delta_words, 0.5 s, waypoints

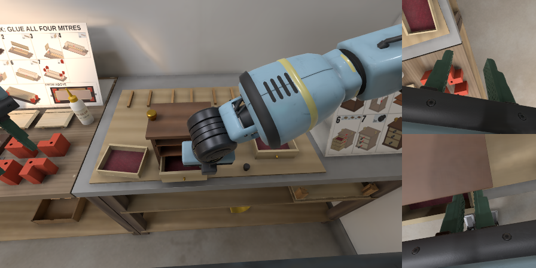R 14 435 261, -2 95 31, 100 0 6, 14. L -317 259 171, 0 100 0, -45 0 -89, 44. Base. Head -3 50. Camera 518, 0 77 64, 100 0 0

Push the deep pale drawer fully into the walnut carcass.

R left 49 up 10 near 39 tipaway 9 tipleft 1 open 22 L up 1 tipaway 0 B500500500 E500500
